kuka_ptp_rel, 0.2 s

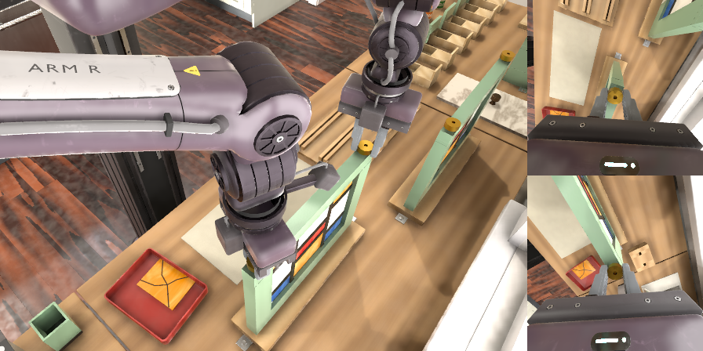R joints 91 36 -108 104 -73 -3 88, 446 -141 276, 0 0 -100, 93 -37 0, 24. L joints 106 31 -128 107 -58 5 -94, 446 145 276, 0 0 -100, 97 24 0, 24. Torso joints 946. Base. Camera 615 -325 766, -41 48 -77, 76 65 0

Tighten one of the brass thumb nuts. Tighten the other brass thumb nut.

R: PTP_REL {A1 1.00, A2 -0.23, A3 -1.35, A4 0.14, A5 0.97, A6 0.52, A7 20.74}
R: GRIP(0.0)
L: PTP_REL {A1 -0.50, A2 0.26, A3 0.70, A4 -0.22, A5 -0.59, A6 -0.19, A7 -20.79}
L: GRIP(0.0)
